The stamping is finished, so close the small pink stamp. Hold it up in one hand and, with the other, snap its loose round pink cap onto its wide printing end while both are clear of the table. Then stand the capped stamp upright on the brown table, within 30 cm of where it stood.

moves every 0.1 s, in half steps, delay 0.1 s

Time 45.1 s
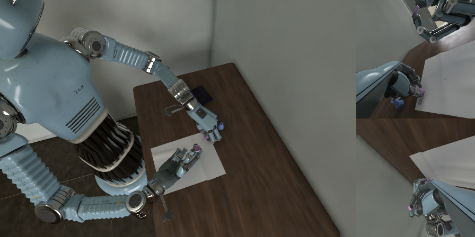C557 R500648311553429546544570557016t516572627i526604628m507605628r490565558l478563551e383658272 L516684341500600500425500566006t516425625i526402627m506401627r491438562l479439555e452653431

R500504500 L495452491498502501500
R498506501 L493438481495504503500
R498506501 L492428471491504505500t501490496r500498498l500500498
R500506500 L488420463488506506500
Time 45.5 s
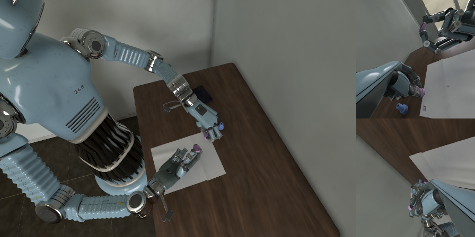C557 R500649311553429546544570557016t516572627i526604628m507605628r490565558l478563551e383658273 L515674339499600498425501567006t516424625i526402627m506401627r490437560l478438552e456650431

R500506500 L485416458486508507500
R500508500 L487416457486506507500
R500508500 L487418457486506507500
R500506500 L484418456485508505500
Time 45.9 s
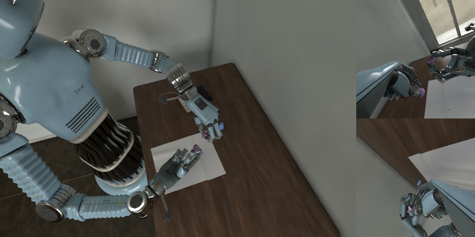C557 R500651311553429546544570557016t516572627i526604628m507605628r490565558l478563551e383659273 L512656330494599488428504570006t516424625i526402627m506401627r491436558l478438551e463646425

R499504503 L485418458487508505500
R499504503 L487420462488506506500
R498504501 L490436467489506505500
L493454477491504505500
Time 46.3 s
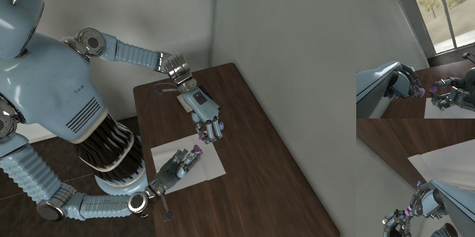C557 R500652311553429546544570557016t516572627i526604628m507605628r490565558l478563551e383659274 L509638320488597479432508573006t516424625i526402627m506401627r491436558l478438551e471641417

R500502500 L495474487e508498480
L497490495
hold
Lt501491496i498508497m500510495
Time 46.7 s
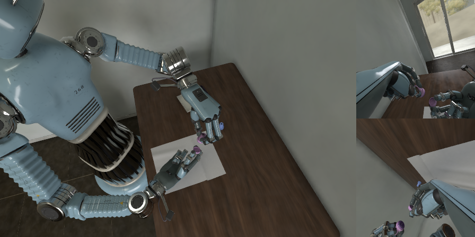C557 R500653311553429546544570557016t516572627i526604628m507605628r490565558l478563551e383659274 L507631317486596475433509574006t516424625i526402627m506401627r491436558l478438551e474640412

hold
R499490503498502505500
R498476505496502511500
R498466505497502515500
